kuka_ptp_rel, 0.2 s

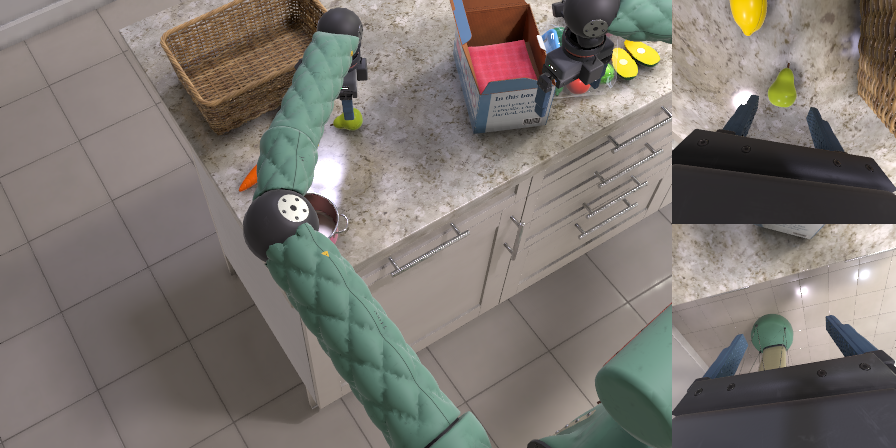R joints 125 60 -102 119 113 -98 58, 623 -295 293, 0 0 -100, 0 -100 0, 110. L joints 104 9 -114 59 -64 78 -77, 976 -43 85, -3 -4 -100, 86 -52 0, 68. Torso joints 620. Camera -45 522 1500, 47 -23 -85, -51 -86 -5

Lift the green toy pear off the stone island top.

L: PTP_REL {A1 -0.70, A2 0.22, A3 -0.40, A4 0.84, A5 -1.03, A6 -1.46, A7 0.60}
L: GRIP(65.2)
